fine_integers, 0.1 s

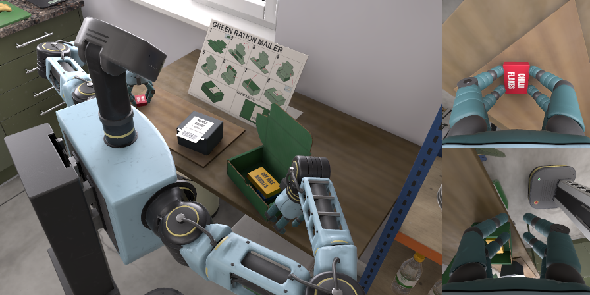R 359 -200 987, 1 21 -98, -100 4 0, 23, tips 19 -20 131, 19 19 131, -19 19 131, -19 -20 131. L 333 602 887, 0 -1 -100, 96 -29 0, 35, tips 19 26 130, 19 -26 131, -19 -26 131, -19 26 130. Base. Camera -134 -633 1815, 42 61 -68, 83 -56 1
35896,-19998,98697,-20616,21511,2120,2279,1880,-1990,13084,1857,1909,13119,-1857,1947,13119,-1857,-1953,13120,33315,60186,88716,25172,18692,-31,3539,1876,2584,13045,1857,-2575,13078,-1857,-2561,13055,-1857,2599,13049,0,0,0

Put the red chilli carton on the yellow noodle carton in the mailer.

35875,-19990,98698,-20616,21518,2148,2313,1879,-1985,13129,1857,1946,13129,-1857,1984,13129,-1857,-1925,13135,33314,60234,90780,25171,18690,-28,2081,1876,1779,12875,1857,-1245,12736,-1857,-1309,12704,-1857,1342,12712,6,-19,0
